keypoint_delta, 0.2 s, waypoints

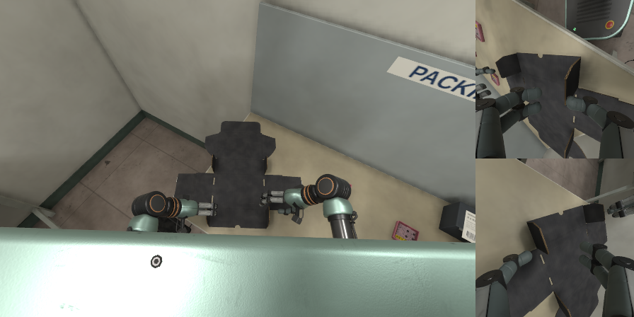R 124 720 187, -59 81 0, -78 -57 26, 72, tips 0 -44 143, 12 46 146, -12 46 146. L -107 738 177, 57 81 14, -82 55 13, 33, tips 0 24 129, 12 -25 131, -12 -26 131. Base. Head 2 62. Camera 1629, 0 88 47, 100 0 0

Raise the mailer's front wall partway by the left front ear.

R506502516500499481510507534t500497502i500500501m500502501 L502510476498485547491496538t500499500i500504500m500504500
